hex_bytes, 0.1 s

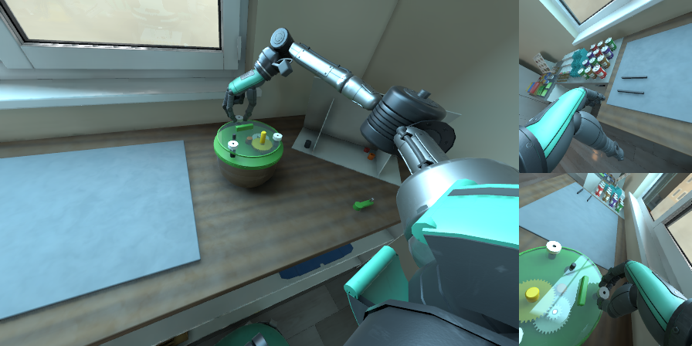R -28 290 535, -2 100 -2, -99 -2 -16, 18, tips 14 31 124, 24 63 125, 6 64 125, -10 40 63, -21 39 57. L -524 236 -79, 0 100 0, 90 0 -43, 96, tips 15 12 123, 21 -106 124, 4 -106 125, -13 -107 122, -28 -104 102. Base. Head -35 35. Camera 448, 8 70 71, 99 -12 0

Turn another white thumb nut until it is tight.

7FE80780B7E67FCA44F93800800800800800800800800800800800800800800800800800800800800800000800800800800800800800800800800800800800800800800800800800800
